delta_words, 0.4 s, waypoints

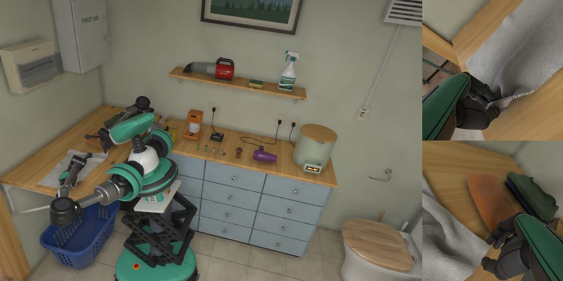R -591 1093 1553, -2 100 5, -28 -5 96, 22, tips 15 29 125, 21 65 125, 4 65 125, -12 66 121, -28 68 109. L -672 1124 1224, 8 100 -2, 95 -9 -31, 0, tips 16 -46 123, 22 -58 126, 4 -53 124, -13 -50 122, -27 -52 109. Base. Camera 2011, 5 52 85, 99 -10 0

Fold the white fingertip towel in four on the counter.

R up 23 away 3 tipnear 1 ccw 18 tipright 1 open 12t500493500i500508500m500507500r500507500l500507500 L right 0t502481491i498515494m501505497 B500500500
